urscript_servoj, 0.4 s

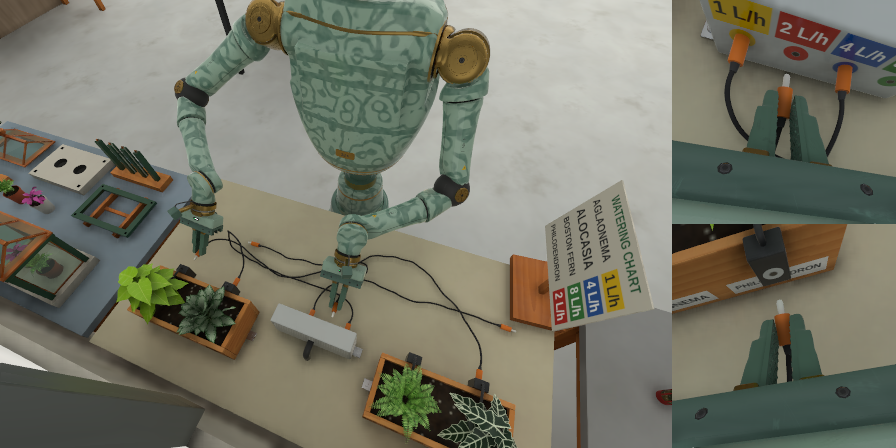R joints 39 52 -64 97 39 -59 -105, 525 -315 94, 63 -2 -78, -3 -100 1, 12. L joints 24 17 -50 89 13 -75 -100, 517 116 60, 69 2 -72, 6 -100 2, 12. Torso joints 474. Base. Camera 766 260 902, -49 -24 -84, -38 92 -4
servoj([0.6813, 0.9142, -1.1203, 1.6891, 0.6798, -1.0295, -1.8385]) # right
rq_move(227) # right
servoj([0.4205, 0.2998, -0.8711, 1.5619, 0.2249, -1.3123, -1.7481]) # left
rq_move(226) # left
set_torso([0.474])
set_base([0.000, 0.000, 0.0000])

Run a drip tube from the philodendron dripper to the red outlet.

servoj([0.7190, 0.8767, -1.1407, 1.5920, 0.7045, -0.9477, -1.9436]) # right
rq_move(255) # right
servoj([0.4676, 0.2970, -0.8885, 1.4823, 0.2403, -1.2281, -1.7879]) # left
rq_move(255) # left
set_base([0.000, 0.000, -0.0002])
